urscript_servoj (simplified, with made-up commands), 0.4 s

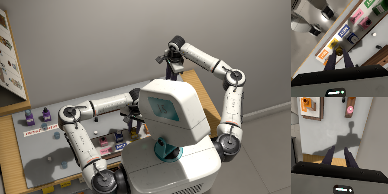R joints 97 35 -94 70 -85 92 -55, 569 -250 159, 0 0 -100, 100 0 0, 40. L joints 91 13 -97 98 -90 83 -134, 400 -5 84, 0 0 -100, 64 77 0, 27. Torso joints 349. Base. Camera -544 404 1728, 54 -26 -80, -35 -94 7
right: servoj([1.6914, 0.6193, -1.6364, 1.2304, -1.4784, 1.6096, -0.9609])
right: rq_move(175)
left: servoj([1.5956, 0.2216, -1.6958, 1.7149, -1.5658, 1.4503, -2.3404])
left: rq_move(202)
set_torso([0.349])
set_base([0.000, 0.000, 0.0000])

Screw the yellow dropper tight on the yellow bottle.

left: servoj([1.5917, 0.2230, -1.6908, 1.7170, -1.5690, 1.4539, -2.9146])
left: rq_move(172)
set_base([0.000, 0.000, 0.0004])
